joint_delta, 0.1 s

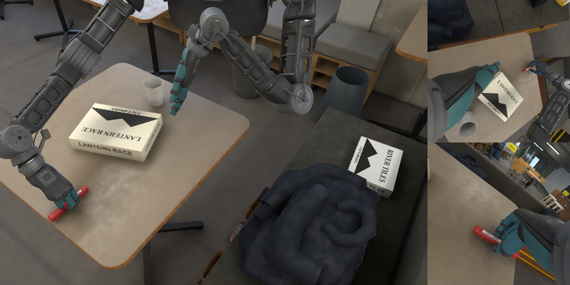R joints 48 30 -30 50 75 -76 -69, 655 -309 715, 0 0 -100, 41 91 0, 13, tips 15 32 124, 24 60 125, 7 61 125, -10 41 58. L joints 34 9 -49 133 37 -101 155, 361 -115 949, 8 -95 -32, -39 -32 86, 29, tips 55 -104 74, 27 -144 97, 4 -153 102, -18 -145 97. Torso joints 229. Base. Camera 1094 186 1507, -68 -13 -72, -19 98 0

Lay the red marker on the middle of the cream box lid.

R503508502521500488517487t501517494i499492498m500492497r500501498 L500500500499500500500499t500500500i500501501m500500500r500500500 B500500500
